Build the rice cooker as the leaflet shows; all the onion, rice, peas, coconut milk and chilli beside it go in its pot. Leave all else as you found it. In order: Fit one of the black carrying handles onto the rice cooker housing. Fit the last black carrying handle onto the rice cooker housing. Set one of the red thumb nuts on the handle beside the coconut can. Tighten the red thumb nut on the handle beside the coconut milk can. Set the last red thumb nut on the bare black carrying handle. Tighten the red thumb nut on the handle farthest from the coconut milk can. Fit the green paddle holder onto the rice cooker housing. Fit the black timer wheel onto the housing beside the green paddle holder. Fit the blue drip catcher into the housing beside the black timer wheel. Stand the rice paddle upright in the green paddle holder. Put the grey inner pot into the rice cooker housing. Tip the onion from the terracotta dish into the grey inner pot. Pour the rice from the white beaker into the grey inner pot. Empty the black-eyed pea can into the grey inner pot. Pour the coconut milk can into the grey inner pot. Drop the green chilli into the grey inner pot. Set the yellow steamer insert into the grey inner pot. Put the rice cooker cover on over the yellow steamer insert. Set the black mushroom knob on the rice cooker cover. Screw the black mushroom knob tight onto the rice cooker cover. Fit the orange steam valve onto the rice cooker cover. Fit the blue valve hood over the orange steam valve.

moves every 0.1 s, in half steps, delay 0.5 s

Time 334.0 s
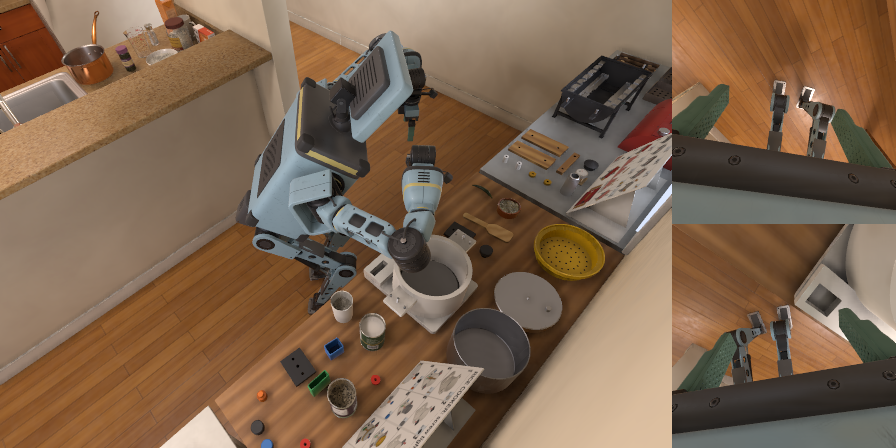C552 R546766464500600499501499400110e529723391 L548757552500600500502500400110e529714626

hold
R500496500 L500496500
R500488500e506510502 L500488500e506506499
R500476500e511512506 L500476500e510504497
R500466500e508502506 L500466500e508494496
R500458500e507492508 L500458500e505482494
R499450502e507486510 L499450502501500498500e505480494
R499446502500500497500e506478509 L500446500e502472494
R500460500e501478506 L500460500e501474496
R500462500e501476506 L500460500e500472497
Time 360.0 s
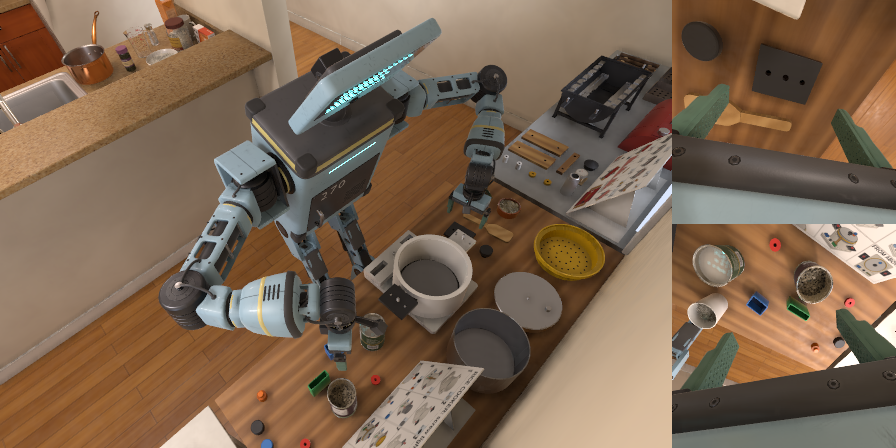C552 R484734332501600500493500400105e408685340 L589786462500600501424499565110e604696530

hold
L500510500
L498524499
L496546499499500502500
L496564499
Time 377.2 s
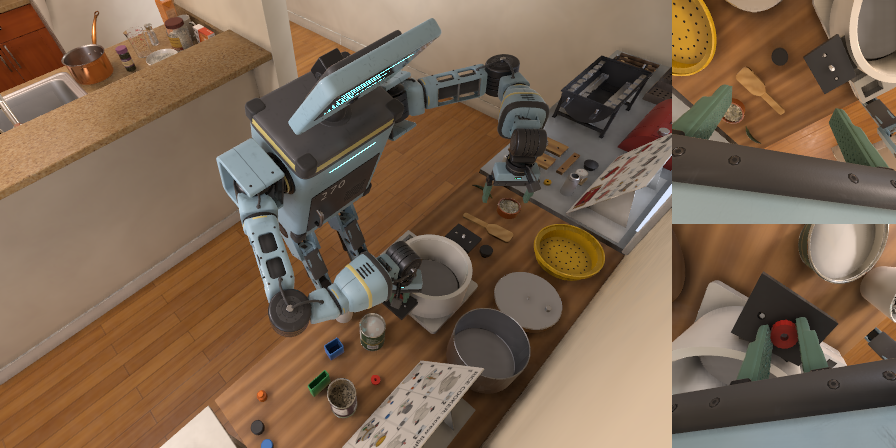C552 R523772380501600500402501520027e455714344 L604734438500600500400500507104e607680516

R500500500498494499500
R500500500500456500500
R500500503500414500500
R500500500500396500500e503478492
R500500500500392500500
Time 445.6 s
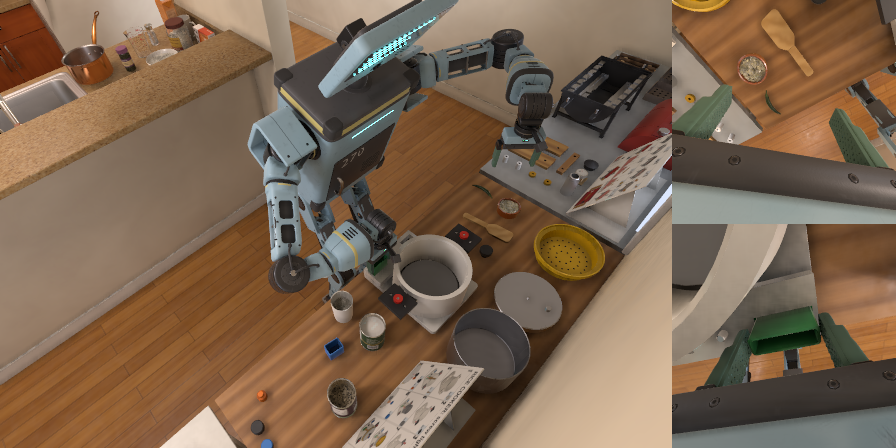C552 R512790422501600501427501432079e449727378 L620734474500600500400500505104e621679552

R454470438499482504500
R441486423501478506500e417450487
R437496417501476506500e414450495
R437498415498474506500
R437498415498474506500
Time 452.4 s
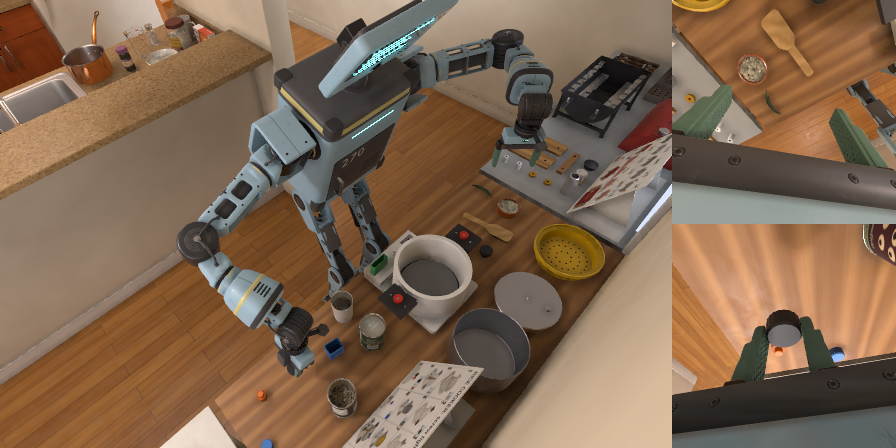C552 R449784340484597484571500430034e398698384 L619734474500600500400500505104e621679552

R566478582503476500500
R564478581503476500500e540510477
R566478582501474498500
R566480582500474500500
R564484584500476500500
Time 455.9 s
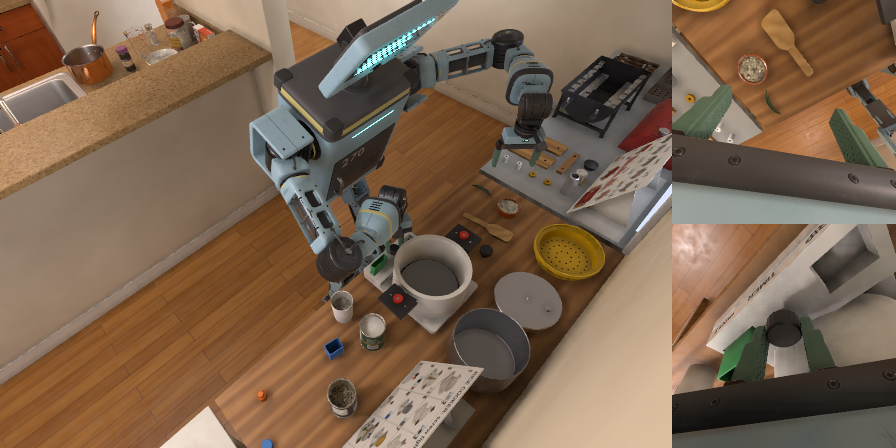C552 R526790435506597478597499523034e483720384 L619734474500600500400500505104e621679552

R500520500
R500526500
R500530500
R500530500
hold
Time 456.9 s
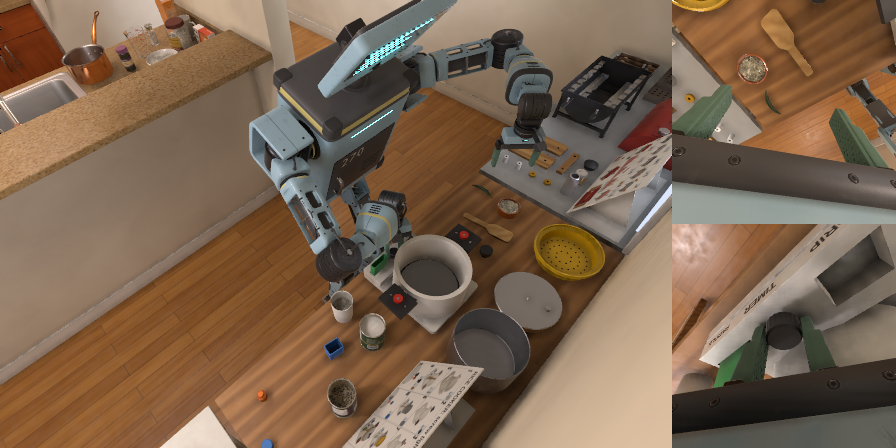C552 R526795435506597477597499523035e483723385 L619734475500600500400500505104e621680552

hold
hold
hold
hold
R500498500500500500513
hold
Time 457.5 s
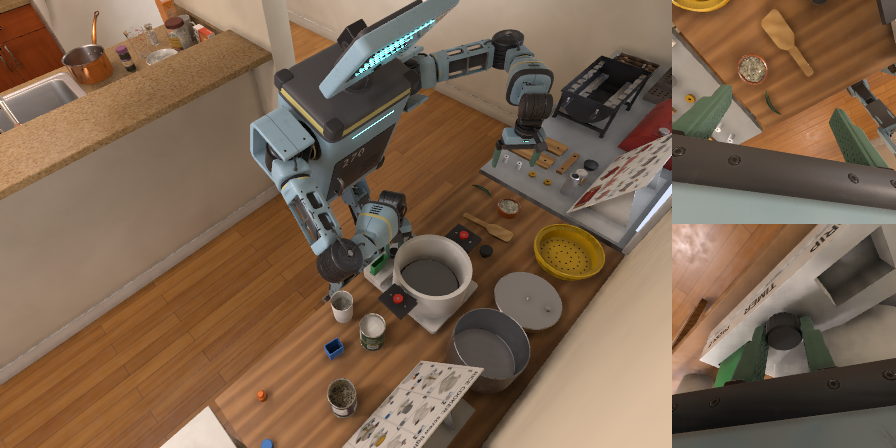C552 R526795435506597477597499523034e483723385 L620734474500600500400500505104e621680552

R499492502
R498480503
R498458506
R495440506500500500529
R489424494500498500500
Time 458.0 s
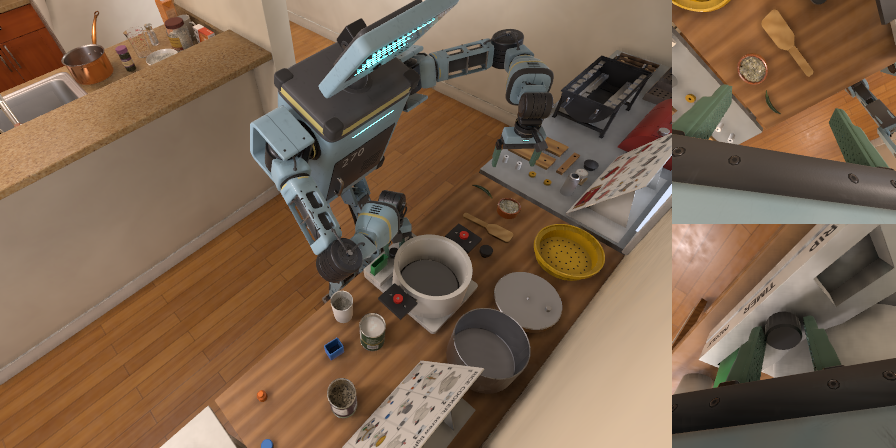C552 R526794435506597477597499523047e483723385 L619734474500600499400500505104e621679552

R480418477502496501500
R472420461503496502500e459438461
R465426446505494504500
R458446433506492505500
R450470424506492505500
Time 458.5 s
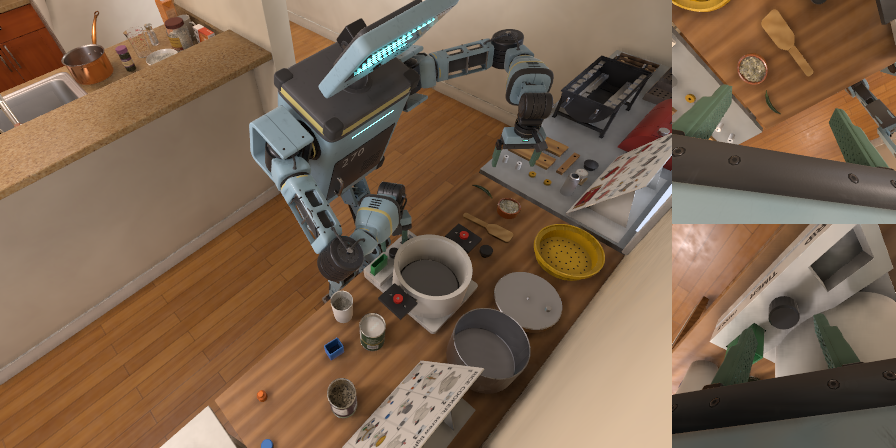C552 R525784436507597477597499523069e483720384 L620734474500600500400500505104e621679552

R447490417506490505500
R447504415508490503500
R447512417508490503500
R447516415506490502500
R448520416505490504500
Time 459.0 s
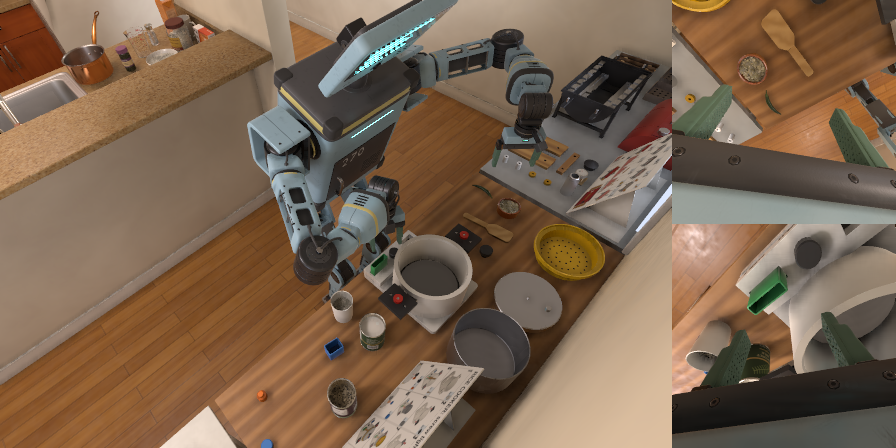C552 R516765422506598481596500529076e469704373 L620734474500600499400500505104e621679552

R447522415506490505500
R447522417508490503500
R446524416506490502500
R447524417506490502500
R447522417508490503500e450488520
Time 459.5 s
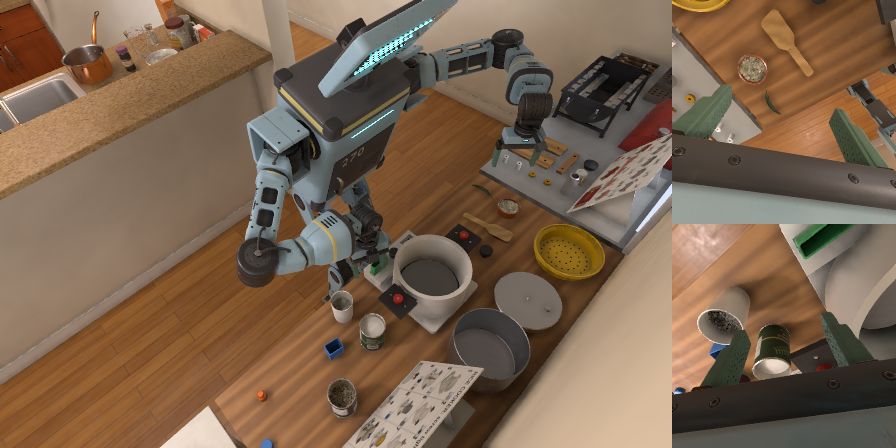C552 R502767399505599487593500538076e436699370 L619734474500600499400500505104e621679552

R447522417506490502500e460488517
R449520419506490502500
R454518428506492502500
R463514439504494501500
R474512458503494502500
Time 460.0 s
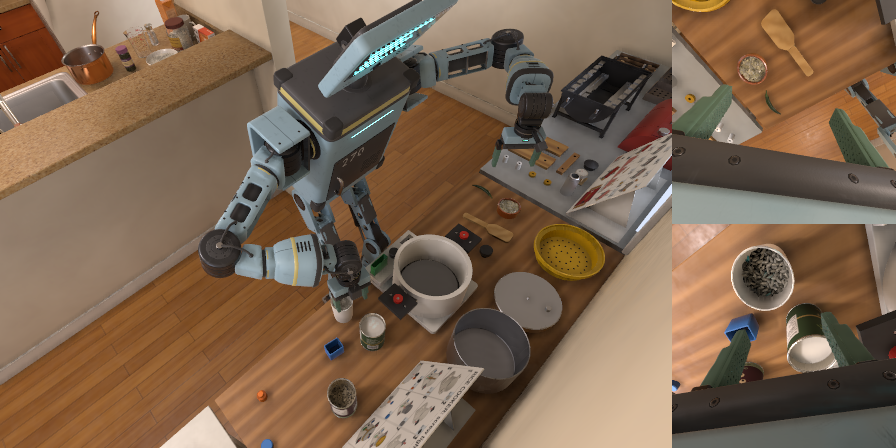C552 R487773376503600494589500546076e414697375 L619734474500600499400500505104e621679552

R484508475
R493502490
hold
hold
hold
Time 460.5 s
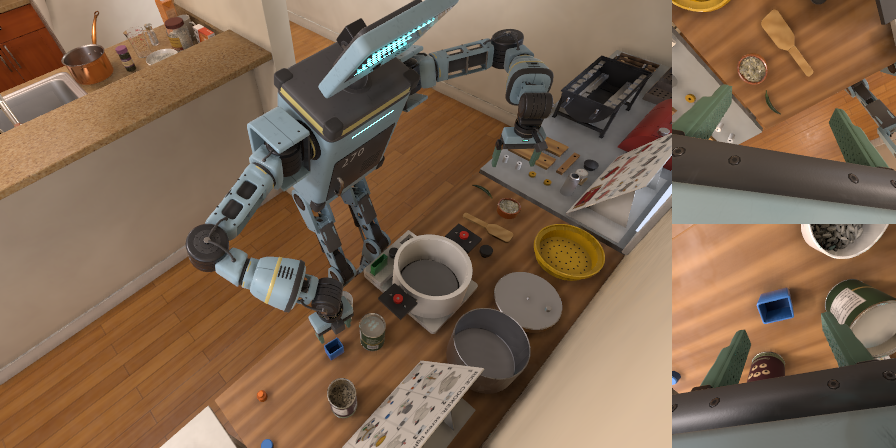C552 R475778357501600499585499553076e406695379 L619734474500600499400500505104e621679552

R500508500
R500520500
R502538501
R502552501
R502562501500498500500
R500564500
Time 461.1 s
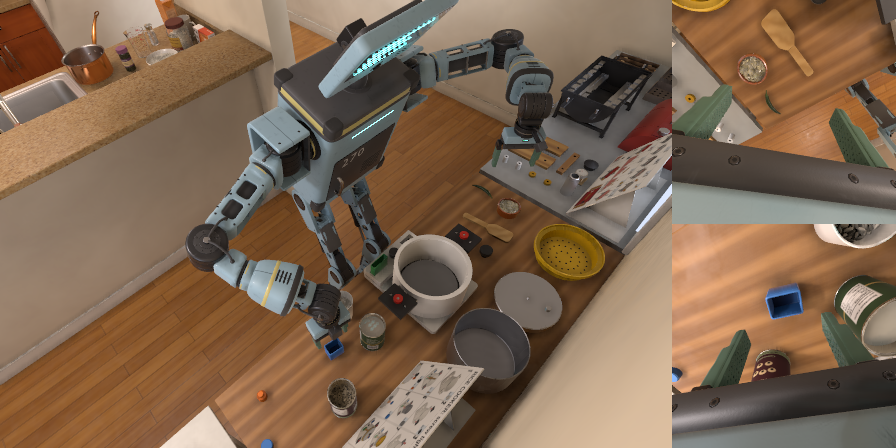C552 R473779355501600499584500554076e406695379 L619734474500600500400500505104e621679552

R499556502
R499544502e518510493
R500530500
R500520500
R500510500
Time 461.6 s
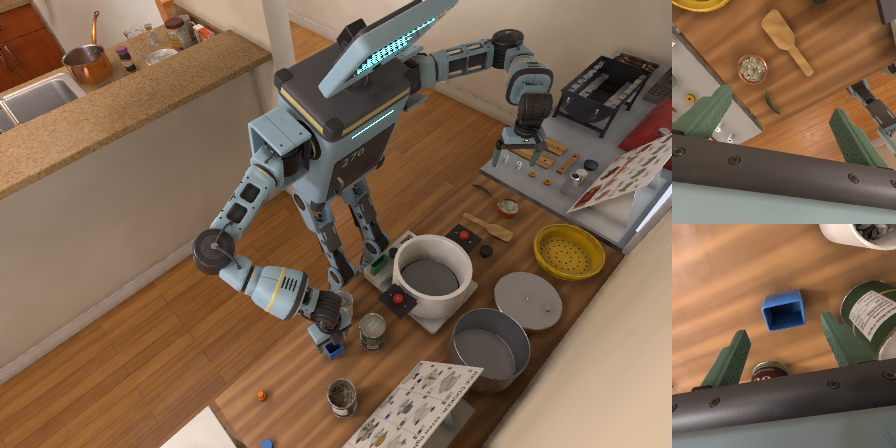C552 R474792355500600499584500554076e410700377 L619734474500600500400500505104e621679552

hold
R500500500
R500500500500500500460
R500500500500500500460
R500500500500500500460
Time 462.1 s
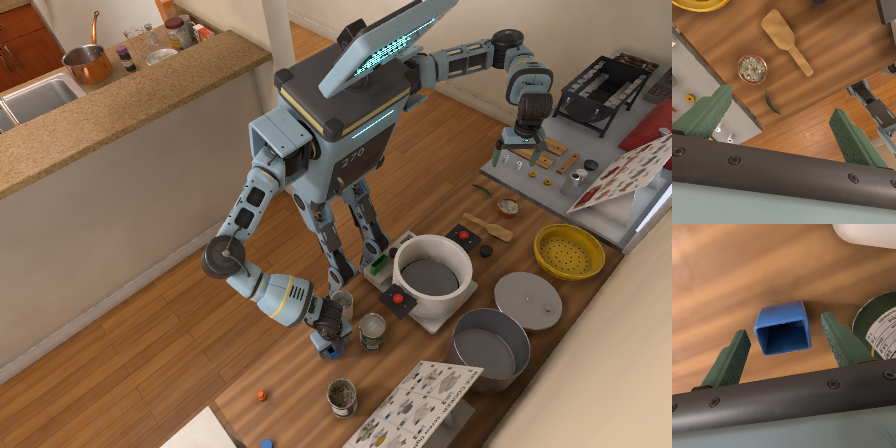C552 R473801355500600499584500554076e413702376 L620734474500600500400500505104e621680552

R500500500500500500460
R500500500500500500460
R500500500500500500490
R500500500500500500490
R500500500500500500490
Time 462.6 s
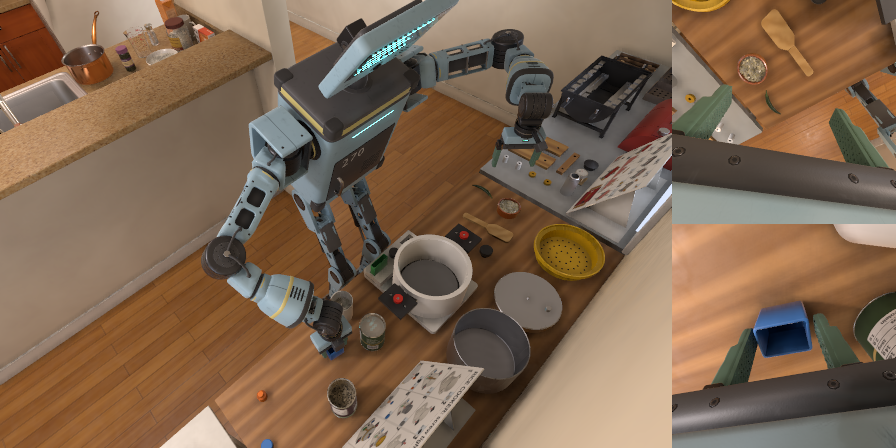C552 R473801355500600499584500554050e413702376 L620734474500600500400500505104e621679552

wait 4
R500490500
R502474501
R502452504
R507432510
R517418523
R528412539502498501500
R534410548502496501500
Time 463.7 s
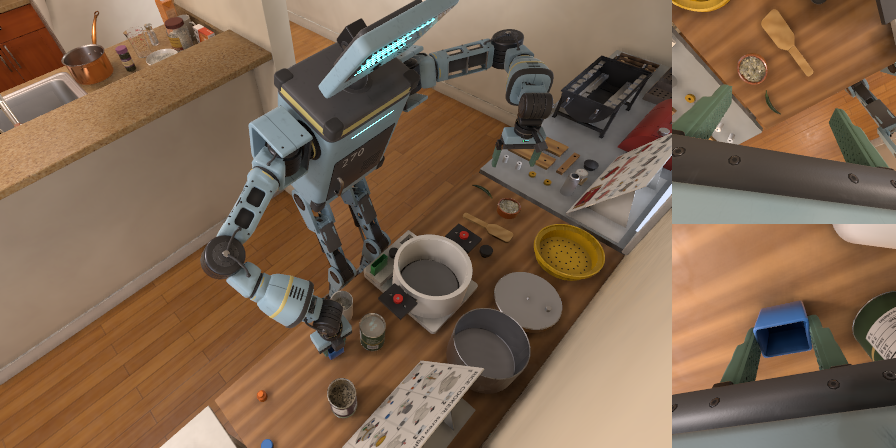C552 R474799355500600499584500554049e412701376 L620734474500600500400500505104e621680552

R537414553
R545428564500496500500e520480490
R553448575
R562464584500496500500
R563474585502494501500
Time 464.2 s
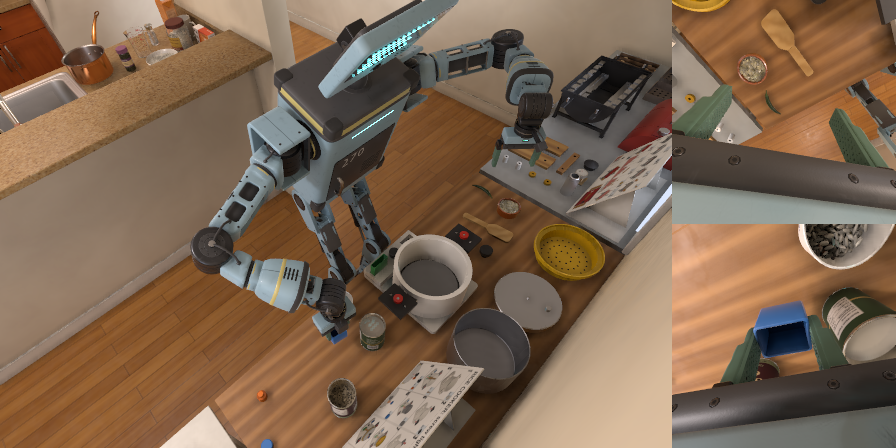C552 R479777363501600499583500556049e408696378 L619734474500600500400500505104e621680552

R564476588503494500500
R562476587501494498500e583494477
R562478590e596492480
R562478587500496500500
R564482588502494501500
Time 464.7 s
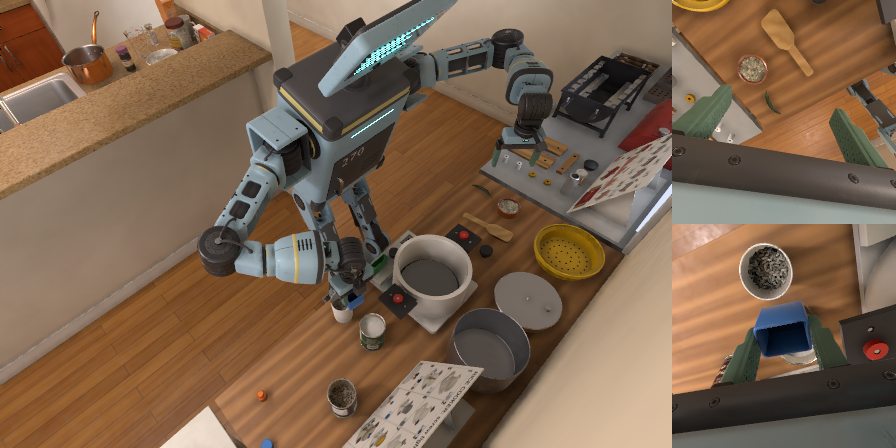C552 R494763383501600499581500559049e419693373 L619734474500600500400500505104e621679552

R565488590500494500500
R565494590500496500500
R564498588501496498500e616502520
R564502591501494498500
R562506590501494498500
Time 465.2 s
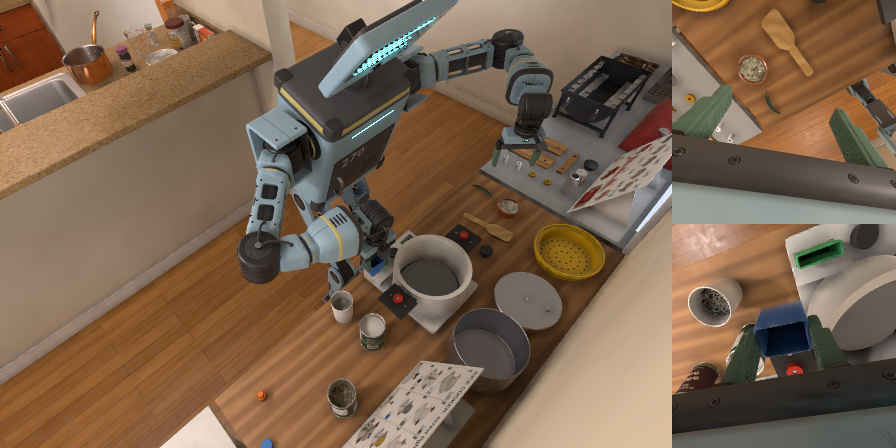C552 R511757407501600500578499562049e445693369 L619734474500600500400500505104e621679552

R560522586502496501500
R558538576500496500500
R546552562501496498500
R534556548501496498500
R521544531
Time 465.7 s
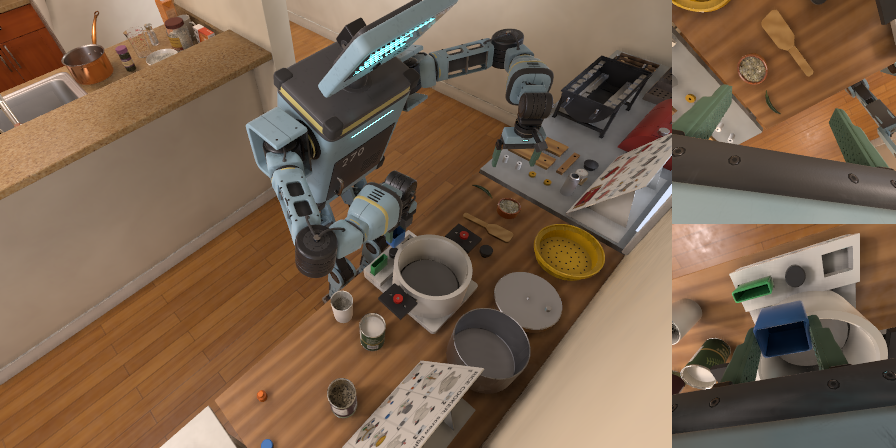C552 R527757430501600501575499566049e471693372 L619734474500600500400500505104e621679552

R513528520
R507512508
hold
hold
hold
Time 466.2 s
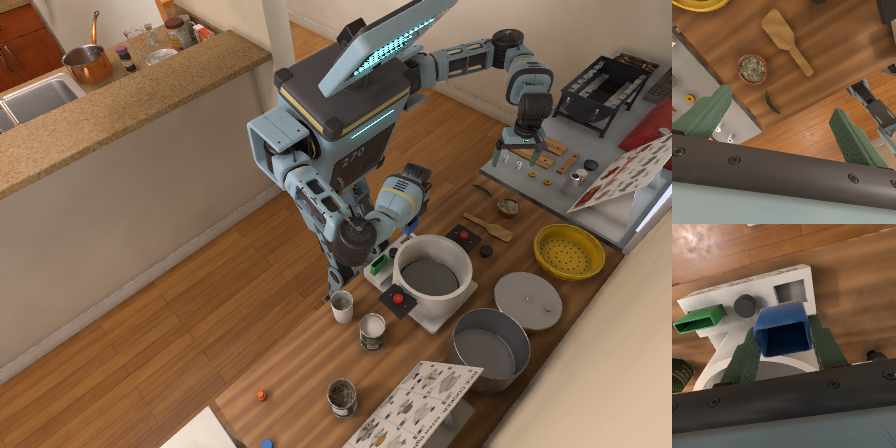C552 R540769448500600501573499568049e495704386 L620734474500600500400500505104e621679552

R500512500
R500526500e503506502
R500544500e502518504
R500558500e500530507
R500558500
R500548500
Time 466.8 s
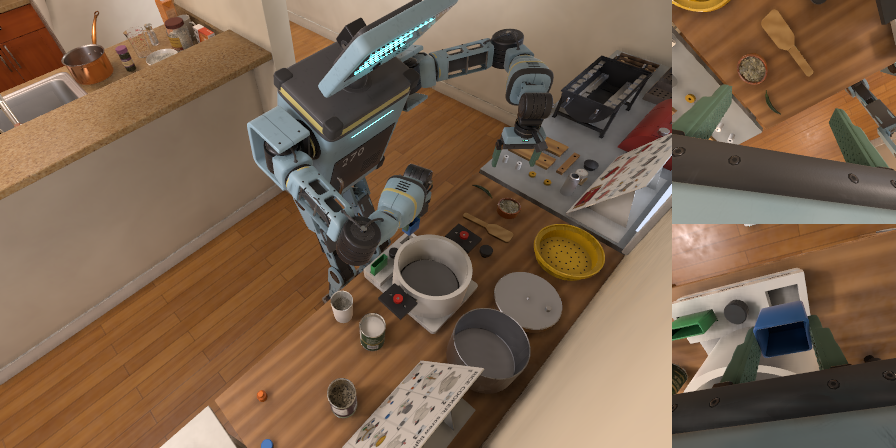C552 R541771449501600502573498568049e495705387 L619734474500600500400500505104e621679552

R500534500
R498524499
R501516498
R500510500
R499504502
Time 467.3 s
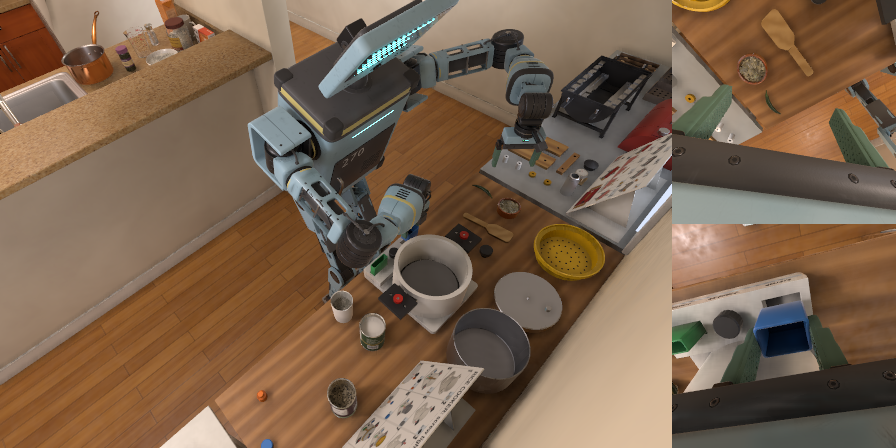C552 R541784449501600501573499568049e495712388 L620734474500600500400500505104e621679552

hold
R500500500
hold
hold
R500506500
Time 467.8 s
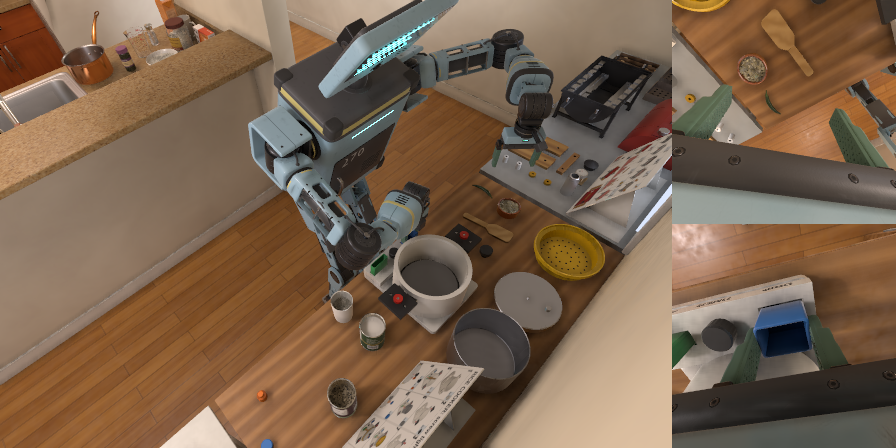C552 R541789449501600501573499568049e495714389 L620734474500600500400500505104e621679552

R500512500
R500520500
R500522500
R500520500
R500514500
R500508500
hold
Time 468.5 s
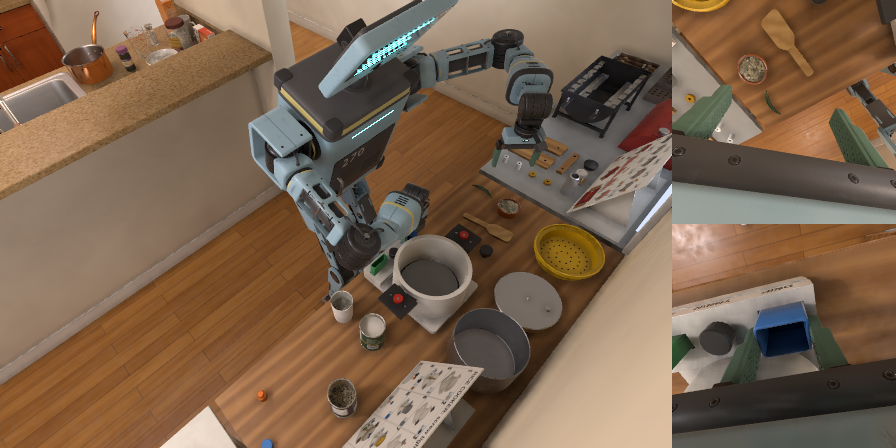C552 R541792449501600501573499568049e495716390 L619734474500600500400500505104e621679552

hold
R500502500500500500513 L497508500498496499460
R500500500 L494518501496492499460
R500490500 L490536503491484496460
R500476500 L485554504488476493466
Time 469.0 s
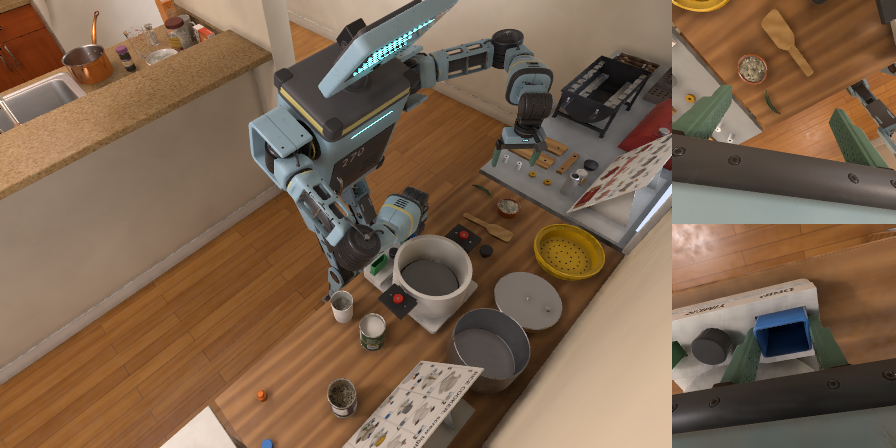C552 R540795449501600501573499568049e495717390 L619734474500600500400500505104e621679552

R498454499 L478572506483468492500
R496438495500504500500 L474584508479462492500
R491426478500516500500 L471592508476458489500
R482422464502530501500 L472592507476456489500e494532521
R476422449502542501500 L472592507477456490500e497532510
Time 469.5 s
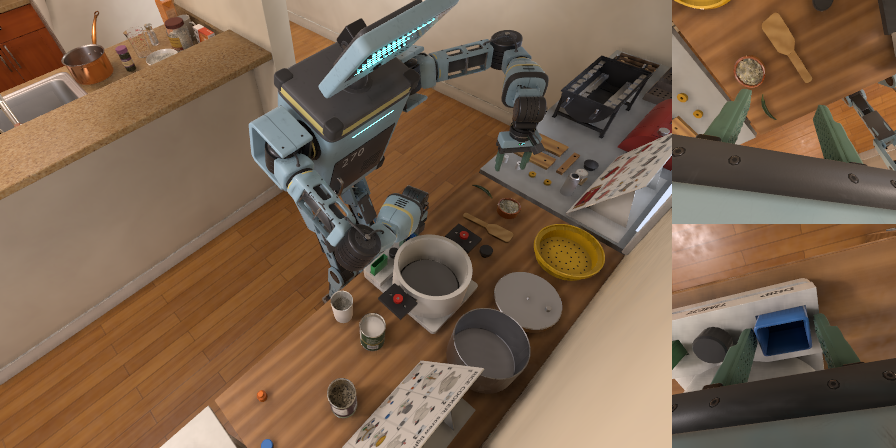C552 R540793449501600501573499568062e495716390 L617741475503600494400503493053e620683556

R471426438499550502500 L474590508477458490500
R468434430499556502500 L473592509476458489500
R464440425500562500500 L476588509476458489500
R462450421500566500500e418466463 L480574507479464492500
R461456415499570502500e416468469 L484558505483472492500
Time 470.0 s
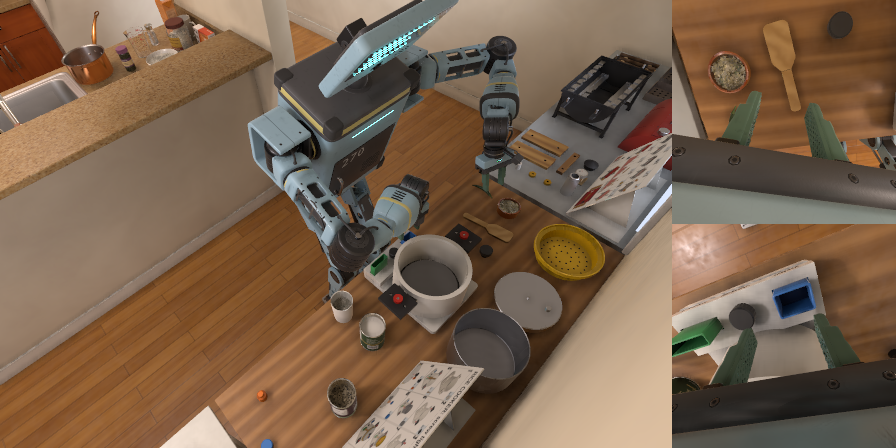C552 R537773442501600502585498552062e488706382 L610765477518596477411506455048e619692562

R460462414499570502500e413474476 L489538504488480496500
R458462413500570500500e409476481 L493524502492488497500
R460462414500570500500 L497510500497494498500
R461462413502572501500
R461460413500570500500
